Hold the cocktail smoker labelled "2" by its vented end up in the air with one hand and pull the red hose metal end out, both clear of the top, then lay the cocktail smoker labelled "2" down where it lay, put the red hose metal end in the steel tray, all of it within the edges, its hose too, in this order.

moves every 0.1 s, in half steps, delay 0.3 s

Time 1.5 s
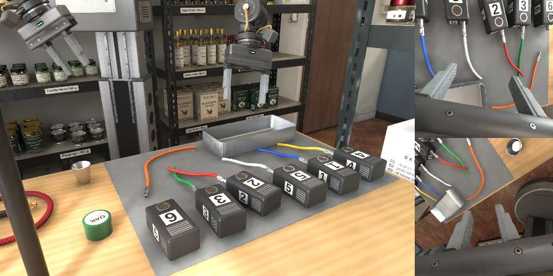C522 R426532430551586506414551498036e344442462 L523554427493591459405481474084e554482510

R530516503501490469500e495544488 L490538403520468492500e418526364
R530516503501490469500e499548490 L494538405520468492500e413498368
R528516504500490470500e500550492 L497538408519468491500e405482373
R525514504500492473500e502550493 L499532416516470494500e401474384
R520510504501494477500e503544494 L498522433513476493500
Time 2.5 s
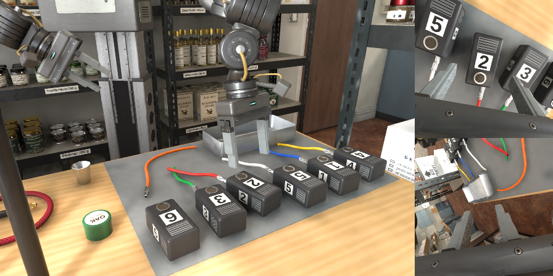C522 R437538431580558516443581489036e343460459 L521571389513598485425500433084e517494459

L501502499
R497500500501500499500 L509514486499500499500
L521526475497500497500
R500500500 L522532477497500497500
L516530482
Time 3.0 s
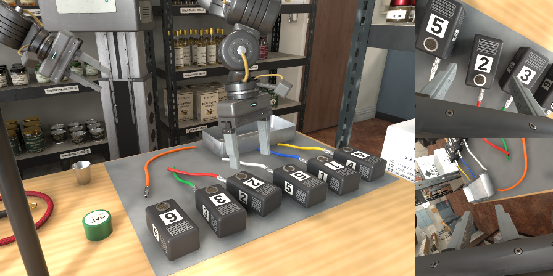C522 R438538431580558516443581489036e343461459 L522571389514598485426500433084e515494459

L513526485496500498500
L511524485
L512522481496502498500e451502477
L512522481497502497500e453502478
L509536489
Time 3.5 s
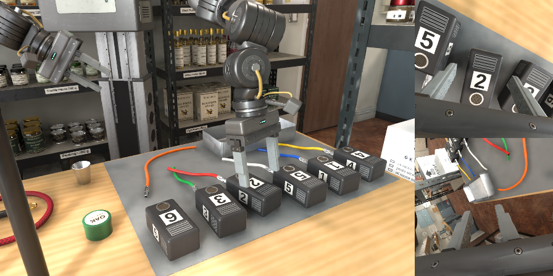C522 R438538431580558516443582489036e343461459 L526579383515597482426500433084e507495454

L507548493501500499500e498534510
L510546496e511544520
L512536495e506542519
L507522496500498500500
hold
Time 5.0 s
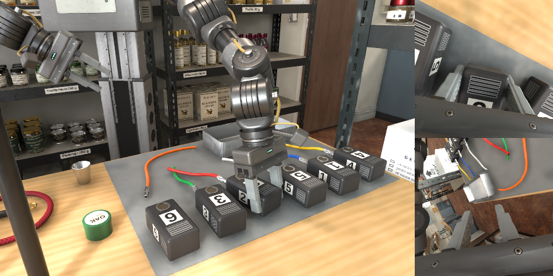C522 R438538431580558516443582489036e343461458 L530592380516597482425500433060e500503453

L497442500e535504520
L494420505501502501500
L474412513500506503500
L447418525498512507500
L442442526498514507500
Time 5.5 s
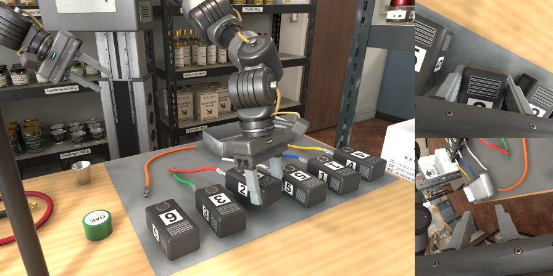C522 R438538431580558516443582489036e343461458 L529582379516597481425500434060e505504457

L457468521500512506500
L465486516500508506500
L468490513498508504500
L470488512498508504500e503504503
L469484507497508503500e517482501
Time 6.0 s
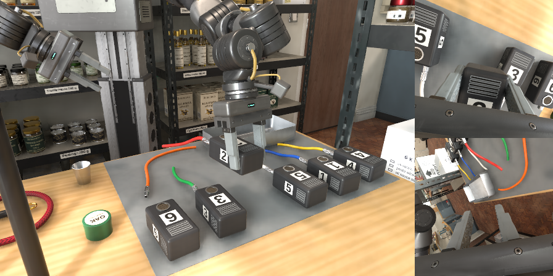C522 R438538431580558516443582489036e343461458 L519570384511597478420496441060e510508461

L467484511498508504500e535456500
R503502503 L458486520500510506500e545448505
R507504502 L452488528501512507500e539460510
R508506503 L447486528500512508500e529476511
R511508503 L437482529498516510500e524484511
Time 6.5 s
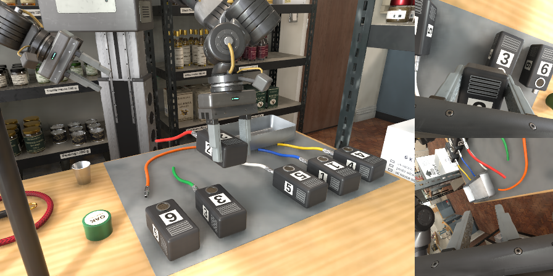C522 R438538431580558516443582489036e343461458 L511568386507597475416492447060e513507462

R518514505 L418476535498520510500e524482511
R524516505 L402470539497524511500e522478509
R527518508 L398470543495524513500e521472505
R527518505 L399470541495524513500e517466501
R525518507 L402472541497524511500e513460496
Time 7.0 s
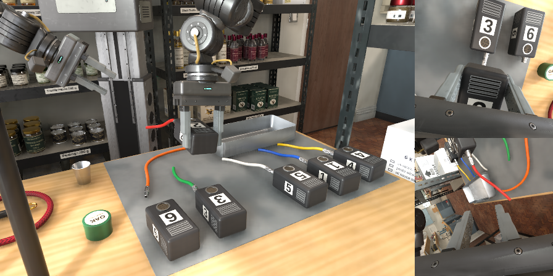C522 R441541432580558516443582489036e345463459 L494564394497596473410485459060e521501466

R521516505 L411474536497522511500e507462493
R515512505 L429478530498518510500e502474493
R511508503 L453484519498512507500e500482494
Le500490497
L494496503
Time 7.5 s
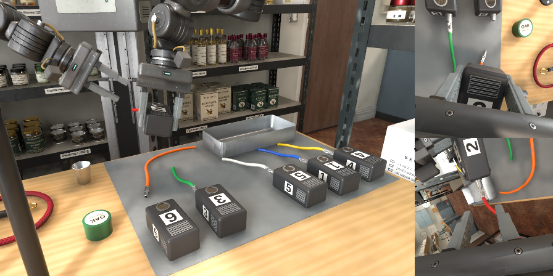C522 R448545433580558516443582489036e351468459 L470558404483594471406476478060e525493466

L500496500501500501500
hold
hold
hold
hold
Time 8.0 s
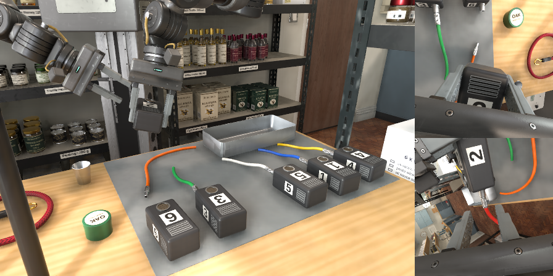C522 R449546433580558516443582489036e352470459 L466556405480594472405474481060e525490465

hold
L497496500
R499498501
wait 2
L500498503
R501502501
R517510503
R531522507
R541528509
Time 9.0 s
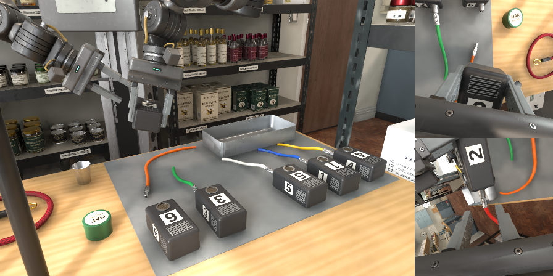C522 R449546433580558516443582489036e352469459 L466556405480594471405474481060e525490465

R542530507500502500500
R537524507
R527518505
R513508502
hold
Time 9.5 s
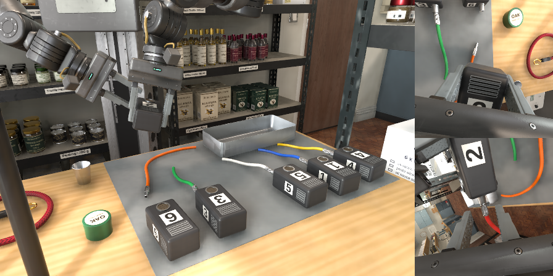C522 R456551434580557516443582490036e359476461 L466556405480594471405474481060e525490465

hold
R499500501500500500464
hold
hold
hold
hold
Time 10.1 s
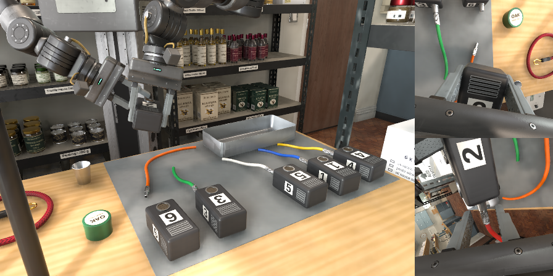C522 R460554435580558516443582490036e362479462 L466556405480594471405474481060e525490465

hold
R498498504
R498498510
R497498517
R495498527
R494500535
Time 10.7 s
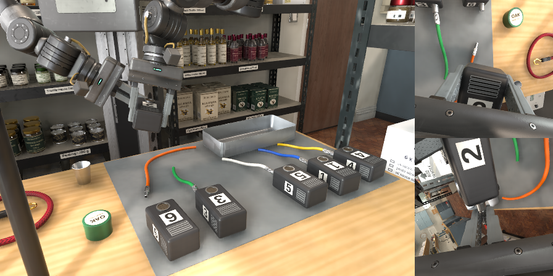C522 R459554435580558516443582490010e362478462 L466556405479594472405474481060e525490465

R493500539
R492498535
R493498534
R495500527
R497500514
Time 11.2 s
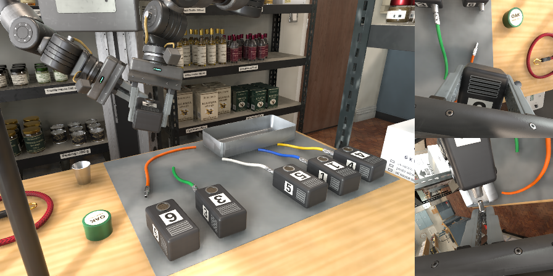C522 R459554441580558516443582490010e360475461 L466556405480594472405474481060e525490465

hold
hold
hold
L522504491503494497500
L550512481503488494500
L579518468505482493500
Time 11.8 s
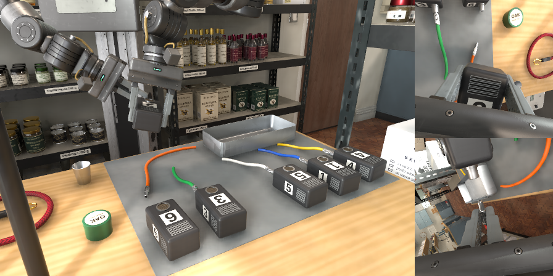C522 R457553446580558516443582490010e358473461 L466556405480594472405474481060e525490465

L595524461505478490500
R504500499499504499500 L605526457505474487500
R509500495499510496500 L606526459505474487500
R512500492500516492500 L606524459505474487500
R516500488502520490500 L606524459506474486500
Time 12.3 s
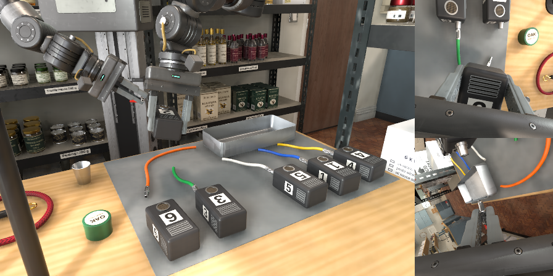C522 R457554446580558516443582490010e358473461 L480560399487595473407479470060e526490466

R518500487500522489500 L605524457506474486500e469490472
R519502485500524489500 L605526457506474489500e459490467
R515502486499522490500 L592524461505478490500
R515500489499518490500 L578526469505480490500
R513500491499516490500 L563528474503484492500
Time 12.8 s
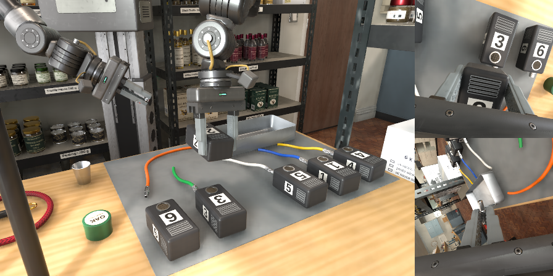C522 R461554444585552505448585498010e357476461 L507567389503597477414491449060e521489462

R507500493499512493500 L542528483502488493500
R504500496499510496500 L521534494502494496500e422512466
R503498497500508497500 L513530493500496497500e424524477
R504500499500506497500 L515522489499498496500
R506500497500506497500 L515520489499498496500
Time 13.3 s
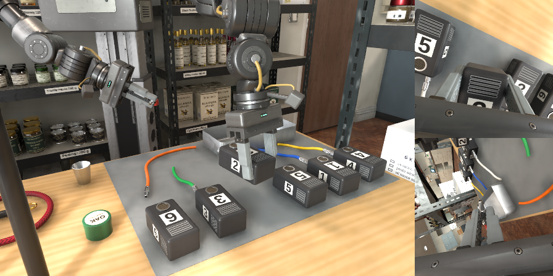C522 R465554441589545491455589505010e357482461 L526575381513597481423498436060e504490451

R506500497500506497500 L511530498501498499500
R507500496499508496500 L507544502
R506498495500508494500 L504552502
R503498497500506497500 L499542501
L497526503499500499524
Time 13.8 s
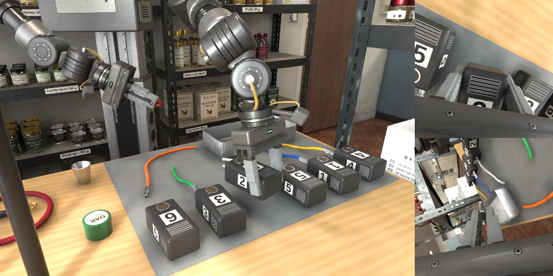C522 R466555440589543485458590508010e357484462 L530584379516597482425500433060e492499449

L497510500
R500500503
hold
L501496501
L500480503
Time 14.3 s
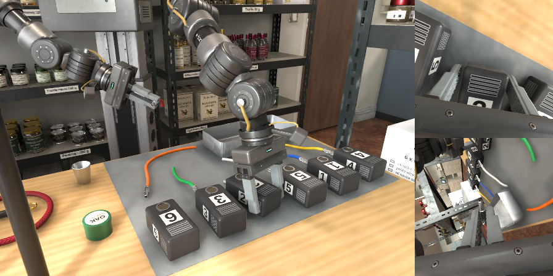C522 R467554439589541482460591509010e358485462 L529592380516597482425500433083e491505451

L497462508e520448487
L488448517e563420494
L484434518503500500500e587406509
L482424516501502501460e593414521
L476418527503504503460
